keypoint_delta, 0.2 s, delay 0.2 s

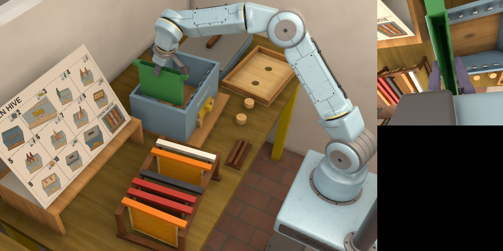R -101 835 1057, -27 96 12, 42 0 91, 24. Camera 1125, 0 72 70, 100 0 0

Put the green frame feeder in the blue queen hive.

R501568500502501503499501495
